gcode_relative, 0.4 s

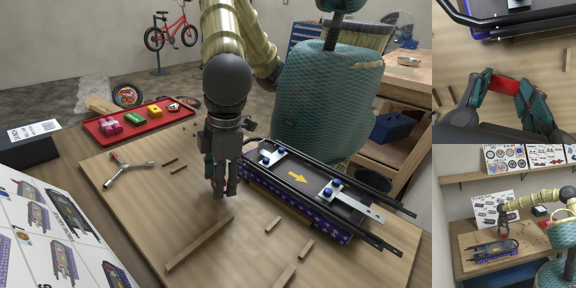R 719 154 60, 0 1 -100, 37 93 1, 55. Camera 978 428 415, -55 -62 -56, -77 64 5

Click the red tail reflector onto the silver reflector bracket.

G91 G1 X-9.3 Y-17.2 Z42.2 A-0.2 B0.1 C-26.2 S49.2
